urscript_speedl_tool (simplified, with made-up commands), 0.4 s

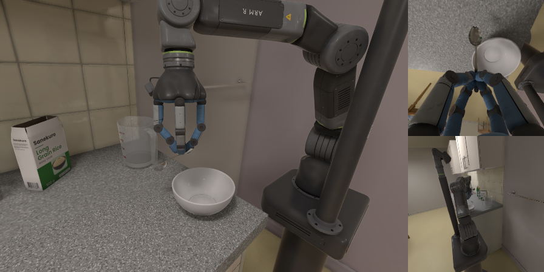R -37 169 375, 6 99 -16, 99 -5 10, 5, tips 0 -11 147, 8 0 147, 0 10 148, -9 -1 147. Camera 1253, 2 36 93, 100 -6 0

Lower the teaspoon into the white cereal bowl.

speedl(in_tool([-0.024, 0.118, 0.060, -0.15, 0.00, 0.62]), a=5)
rq_move(255)
set_thumb([0.000, 0.000, 0.000])
set_index([0.002, 0.000, 0.000])
set_middle([-0.003, 0.001, -0.001])
set_ring([0.000, 0.000, 0.000])
